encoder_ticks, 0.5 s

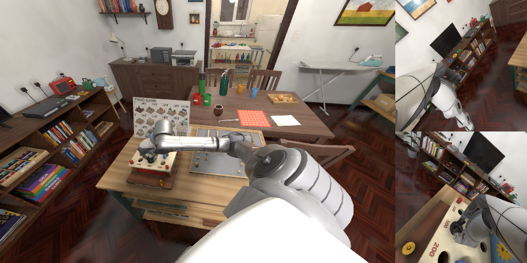R joints 31 43 -42 116 41 -69 23, 603 -153 135, -1 -1 -100, 79 61 -1, 16, tips 15 27 134, 17 72 135, 7 47 70, -11 39 67. L joints 119 129 -87 132 -86 84 -137, 352 420 492, -1 0 -100, -97 -26 1, 104, tips 9 10 133, 25 -112 135, 6 -113 135, -11 -113 131. Torso joints 793. Base. Head -42 42. Camera 115 -54 718, 55 -50 -67, -67 -74 0
2405,2534,1568,3367,2512,1262,2305,16,15,27,134,17,72,135,7,47,70,-11,39,67,3403,3511,1058,3555,1075,3008,486,104,9,10,133,25,-112,135,6,-113,135,-11,-113,131,793,0,0,2048,1570,2527

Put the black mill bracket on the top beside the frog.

2411,2537,1572,3376,2519,1252,2309,1,16,45,130,18,55,130,7,47,71,-11,40,66,3404,3511,1058,3555,1076,3009,486,104,9,10,133,25,-112,135,6,-113,135,-11,-113,131,793,0,0,2048,1570,2527
